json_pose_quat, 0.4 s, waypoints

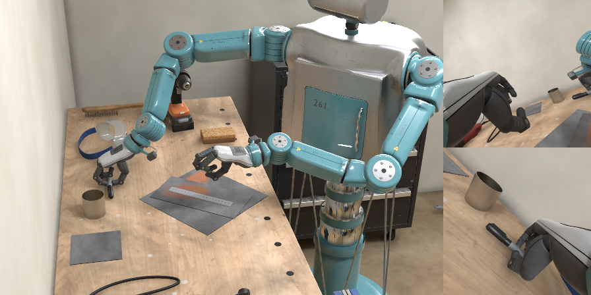R 565 -509 879, 13 -11 -98, 72 -67 17, 0, tips 18 35 106, 18 57 108, 6 44 65. L 531 -189 1012, 49 -57 -67, -68 23 -70, 17, tips 17 -24 107, 17 -70 108, 6 -43 74. Camera 1736 732 1908, -72 -51 -47, -57 82 0
{"right": {"position": [0.565, -0.509, 0.879], "rotation": [0.079, 0.913, 0.398, 0.037], "gripper": 0.000, "thumb": [0.018, 0.035, 0.106], "index": [0.018, 0.057, 0.108], "middle": [0.006, 0.044, 0.065]}, "left": {"position": [0.531, -0.189, 1.012], "rotation": [0.068, -0.469, 0.783, -0.404], "gripper": 0.017, "thumb": [0.017, -0.024, 0.107], "index": [0.017, -0.070, 0.108], "middle": [0.006, -0.043, 0.074]}}

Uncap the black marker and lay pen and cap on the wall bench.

{"right": {"position": [0.565, -0.504, 0.910], "rotation": [0.078, 0.914, 0.397, 0.036], "thumb": [0.021, 0.055, 0.093], "index": [0.023, 0.035, 0.091], "middle": [0.006, 0.044, 0.064]}, "left": {"position": [0.549, -0.174, 1.013]}}
